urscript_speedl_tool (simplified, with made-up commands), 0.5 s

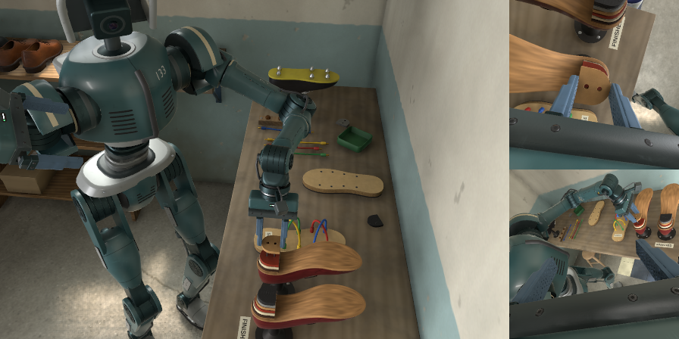R -324 466 633, 70 50 50, 38 33 -86, 110. L 41 829 704, -4 95 -30, -99 -1 11, 43. Base. Camera 1809, 0 65 76, 100 0 0

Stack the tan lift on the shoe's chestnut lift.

right: speedl(in_tool([0.000, 0.000, 0.000, 0.00, 0.00, 0.00]), a=5)
right: rq_move(0)
left: speedl(in_tool([-0.003, 0.000, 0.031, -0.01, 0.00, 0.02]), a=5)
left: rq_move(178)
set_base([0.000, 0.000, 0.000])
